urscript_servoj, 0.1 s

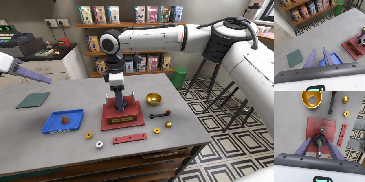R joints 108 20 -104 83 108 -86 -19, 501 -79 90, 0 0 -100, -98 19 0, 74. L joints 119 48 -110 87 -72 55 2, 630 202 199, 51 -35 -79, -58 -82 0, 32. Torso joints 313. Base. Camera 151 -30 434, 73 -27 -63, -35 -94 0
servoj([1.8888, 0.3470, -1.8081, 1.4405, 1.8846, -1.4928, -0.3334]) # right
rq_move(109) # right
servoj([2.0759, 0.8293, -1.9179, 1.5215, -1.2653, 0.9592, 0.0356]) # left
rq_move(191) # left
set_torso([0.313])
set_base([0.000, 0.000, 0.0000])

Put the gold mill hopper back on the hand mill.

servoj([1.8953, 0.3473, -1.8021, 1.4379, 1.8891, -1.5019, -0.3345]) # right
